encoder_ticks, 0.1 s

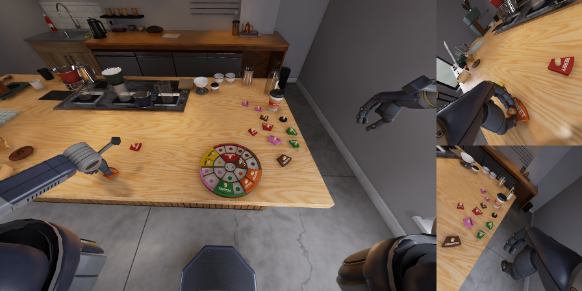R joints 70 76 -40 85 66 -99 -2, 484 -462 1221, 0 0 -100, 100 0 0, 20, tips 15 29 124, 24 64 125, 6 64 125, -10 40 66, -21 39 60. L joints 87 85 -109 101 42 -67 90, 422 498 977, 0 0 -100, -52 -86 0, 21, tips 15 -29 124, 24 -64 125, 7 -65 125, -10 -40 66, -21 -39 59. Torso joints 673. Base. Camera 111 3 1530, 65 2 -76, 3 -100 0
2845,2915,1596,3013,2795,918,2024,20,15,29,124,24,64,125,6,64,125,-10,40,66,-21,39,60,3035,3014,805,3198,2520,1285,3070,21,15,-29,124,24,-64,125,7,-65,125,-10,-40,66,-21,-39,59,673,0,0,2048

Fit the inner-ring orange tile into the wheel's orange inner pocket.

2845,2915,1596,3013,2795,918,2024,20,15,29,124,24,64,125,6,64,125,-10,41,66,-21,39,60,3035,3014,805,3199,2520,1285,3070,20,15,-31,124,24,-62,125,7,-62,125,-10,-40,66,-21,-39,59,673,0,0,2048
